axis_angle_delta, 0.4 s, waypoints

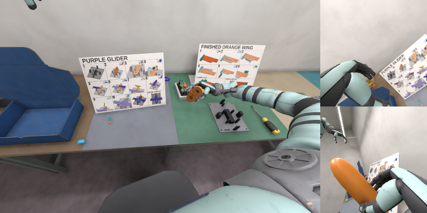R 429 -313 981, -31 91 -27, 85 39 35, 39, tips 12 10 105, 18 62 105, 3 61 105. L 495 99 1320, 0 0 -100, -100 0 0, 63, tips 13 -1 104, 18 -77 105, 3 -77 105. Base. Head -19 46. Camera 126 -28 1375, 57 -23 -79, -33 -94 4

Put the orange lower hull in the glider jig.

right position: -0.8 2.9 2.7; rotation: 0.82 0.50 -0.27 24.5; gripper: 2.5; thumb: 0.1 2.1 -0.3; index: -0.1 -1.3 -0.3; middle: 0.0 -0.7 -0.2
left position: -1.9 -7.8 -4.4; rotation: -0.94 0.34 -0.03 9.4; gripper: 6.3; thumb: 0.0 0.0 0.0; index: 0.0 0.0 0.0
